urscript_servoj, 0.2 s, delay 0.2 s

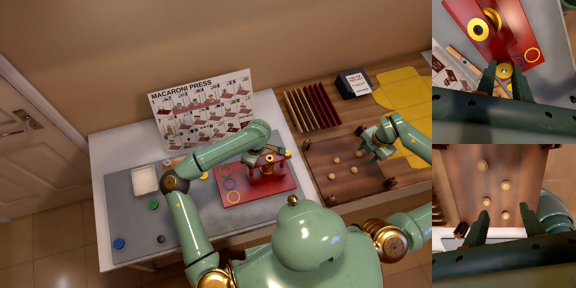R joints 131 86 -108 122 -124 121 -109, 385 -408 182, 0 0 -100, -97 -23 0, 50. L joints 106 13 -79 95 142 -128 -6, 462 10 218, -1 0 -100, -71 70 1, 25. Torso joints 252. Base. Camera 75 193 1240, 43 -6 -90, -26 -96 -5
servoj([2.2804, 1.5076, -1.8909, 2.1303, -2.1694, 2.1187, -1.9000]) # right
rq_move(138) # right
servoj([1.8587, 0.2294, -1.3711, 1.6615, 2.4810, -2.2345, -0.0961]) # left
rq_move(197) # left
set_torso([0.252])
set_base([0.000, 0.000, 0.0000])

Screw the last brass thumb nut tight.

servoj([2.2825, 1.5079, -1.8896, 2.1302, -2.1702, 2.1220, -1.9022]) # right
servoj([1.7745, 0.2069, -1.2648, 1.6580, 2.5176, -2.3953, -0.8668]) # left
rq_move(220) # left
set_base([0.000, 0.000, 0.0002])
